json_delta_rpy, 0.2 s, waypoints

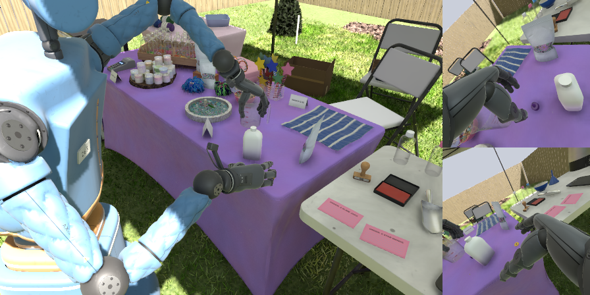R 620 37 88, 8 88 -47, 100 -8 1, 96, tips 17 -11 123, 29 104 124, 6 105 125, -18 105 121. L 645 316 118, -1 0 -100, -98 -21 1, 53, tips 17 -12 124, 27 -81 125, 6 -82 125, -16 -82 121. Camera 530 -752 685, 0 83 -56, 100 0 0

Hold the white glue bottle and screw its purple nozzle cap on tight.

{"right": {"position": {"x": 7.3, "y": 51.3, "z": -12.8}, "rotation": {"roll": 7.0, "pitch": -0.4, "yaw": -1.0}, "thumb": {"thumb_x": 0.1, "thumb_y": -0.2, "thumb_z": 0.0}, "index": {"index_x": 0.2, "index_y": -0.5, "index_z": 0.5}, "middle": {"middle_x": 0.0, "middle_y": -0.1, "middle_z": 0.0}, "ring": {"ring_x": -0.2, "ring_y": 0.0, "ring_z": 0.0}}, "left": {"position": {"x": 4.0, "y": -1.4, "z": -31.6}, "rotation": {"roll": -0.1, "pitch": -0.4, "yaw": 1.0}, "thumb": {"thumb_x": 0.1, "thumb_y": 0.2, "thumb_z": 0.0}, "index": {"index_x": -0.1, "index_y": 0.4, "index_z": 0.0}, "middle": {"middle_x": 0.0, "middle_y": -0.6, "middle_z": 0.0}, "ring": {"ring_x": -0.4, "ring_y": 0.1, "ring_z": 0.0}}}
